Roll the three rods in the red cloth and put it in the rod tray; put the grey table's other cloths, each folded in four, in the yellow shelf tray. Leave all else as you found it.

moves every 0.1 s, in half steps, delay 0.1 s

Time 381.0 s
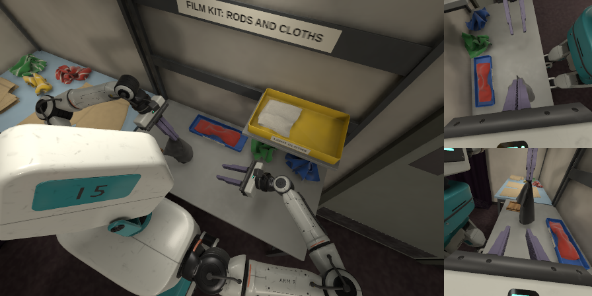C561 R498697332420545540544500590044e570652234 L452676361539591487455506411002e354636366

hold
hold
hold
hold
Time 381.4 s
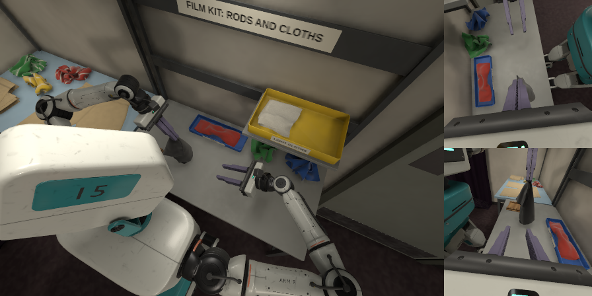C561 R498697332420545540544500590044e570652234 L452676361539591487455506411002e354636366

hold
hold
R496500501 L500500500500502500500
R493502504 L500500500500504500500
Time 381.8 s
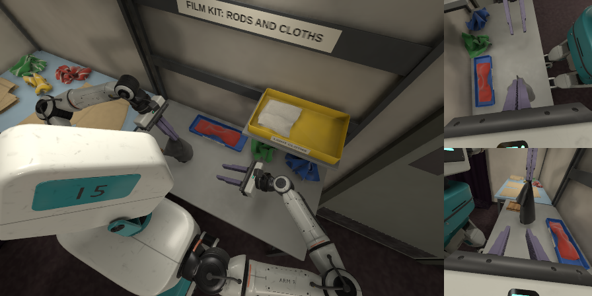C561 R498697332420545540544500590044e570652234 L452676361539591487455506411002e354636366

R487502507 L500500500500506500500
R484502509 L500500500500506500500
R478504513 L500500500502508500500e502496500
R471504516500500502500 L500500500502512500500e502496500
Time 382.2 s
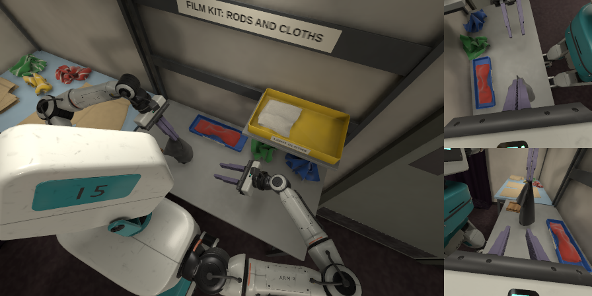C561 R495697334420545540544500590044e570652236 L452676361538591485451506413002e354637366

R463506518 L502500498500514500500
R458506523e502510540 L502502498500516500500
R452506526e501518547 L500502500500518500500
R447508529500500502497 L500502500500520500500
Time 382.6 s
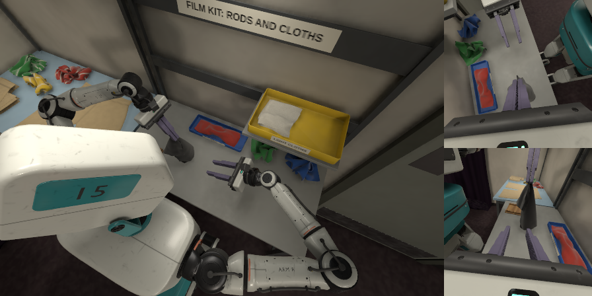C561 R486698338420544539544500590044e571652244 L452676360537591482442507419002e355636367

R447508529 L500502500500520500500
R447508529500500502500e495514556 L500504500500518500500
R450506526e494514552 L500504500502516500500
R456506523502500502500e492504551 L500508500502512500500e504500501
